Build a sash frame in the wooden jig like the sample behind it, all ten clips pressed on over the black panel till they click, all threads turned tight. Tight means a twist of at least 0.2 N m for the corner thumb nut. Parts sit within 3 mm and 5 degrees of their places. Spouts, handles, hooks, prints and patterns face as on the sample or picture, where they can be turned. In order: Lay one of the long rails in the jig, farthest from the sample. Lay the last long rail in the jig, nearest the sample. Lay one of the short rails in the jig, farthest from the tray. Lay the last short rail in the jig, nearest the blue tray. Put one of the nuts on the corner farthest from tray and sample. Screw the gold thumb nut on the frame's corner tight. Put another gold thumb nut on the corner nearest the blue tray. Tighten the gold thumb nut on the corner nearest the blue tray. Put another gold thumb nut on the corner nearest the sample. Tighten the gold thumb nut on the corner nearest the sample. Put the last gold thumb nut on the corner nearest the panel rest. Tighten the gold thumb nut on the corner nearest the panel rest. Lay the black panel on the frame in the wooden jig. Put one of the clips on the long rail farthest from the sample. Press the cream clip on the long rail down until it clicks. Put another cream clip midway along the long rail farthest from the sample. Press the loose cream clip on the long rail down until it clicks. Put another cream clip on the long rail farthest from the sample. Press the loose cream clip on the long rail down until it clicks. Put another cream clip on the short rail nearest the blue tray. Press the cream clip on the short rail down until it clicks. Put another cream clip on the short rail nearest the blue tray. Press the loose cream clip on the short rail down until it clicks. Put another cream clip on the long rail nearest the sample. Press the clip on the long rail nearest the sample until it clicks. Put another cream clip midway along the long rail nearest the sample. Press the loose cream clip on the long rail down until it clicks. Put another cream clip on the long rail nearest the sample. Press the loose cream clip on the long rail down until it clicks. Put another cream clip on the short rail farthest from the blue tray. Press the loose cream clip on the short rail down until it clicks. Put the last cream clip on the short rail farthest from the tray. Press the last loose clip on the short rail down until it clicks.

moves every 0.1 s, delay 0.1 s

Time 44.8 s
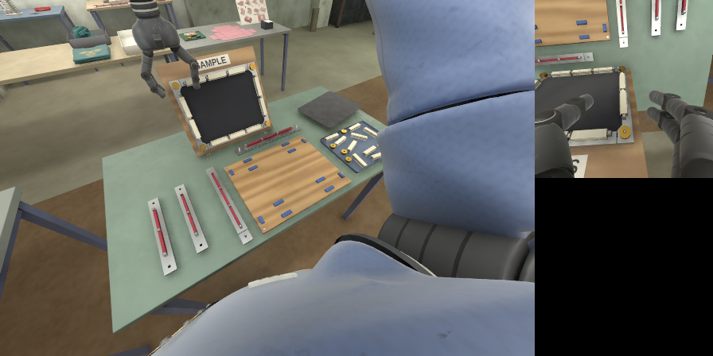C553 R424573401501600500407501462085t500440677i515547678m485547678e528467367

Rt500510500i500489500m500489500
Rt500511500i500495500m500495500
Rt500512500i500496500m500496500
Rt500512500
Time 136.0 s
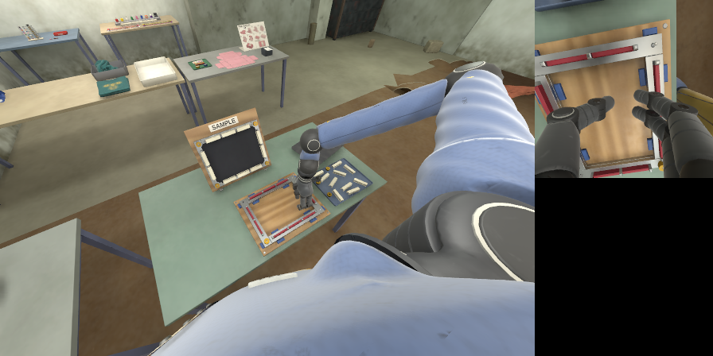C553 R544696366502600497537496407030t500473676i515525678m485525678e637557364

R543499547500479500500
R542499546501479499500
R542501546501479499500
R540507544501480500500e512497488
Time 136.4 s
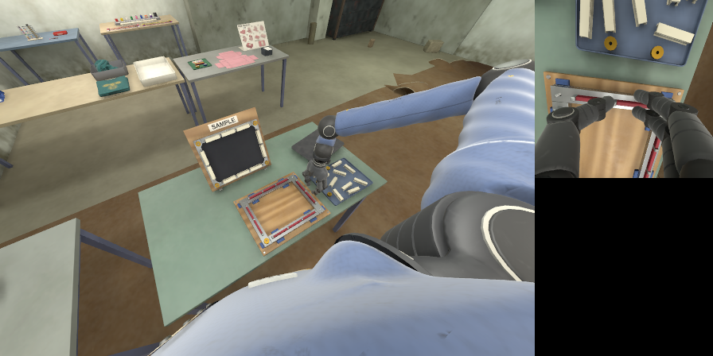C553 R563696386502600497564496423030t500473676i515525678m485525678e647554355

R537511541501481500500
R528510531501485499500e507508493
R519509519501490499500e504514495
R509504508e503507497
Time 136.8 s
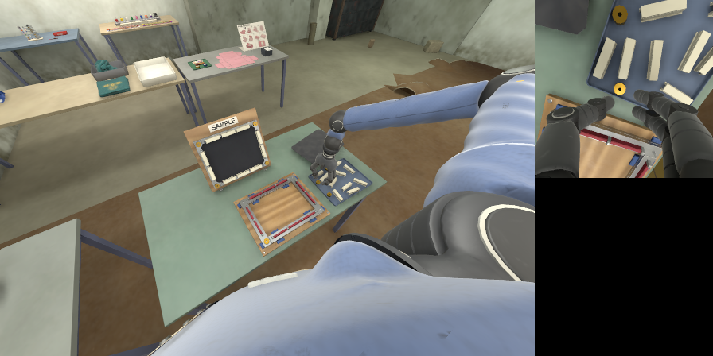C553 R576702400502600497579496439030t500473676i515525678m485525678e650557352

R502500502
hold
hold
R497503496499500497500
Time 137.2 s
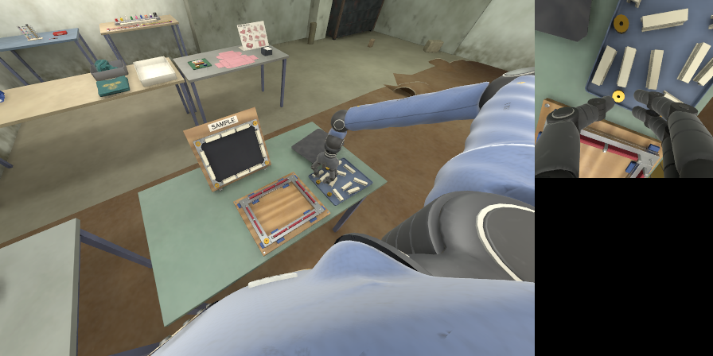C553 R576701401503600498580496440030t500473676i515525678m485525678e650556352

R495507494497500495500
R494510493496500494500
R495511493496500495500
R498509495
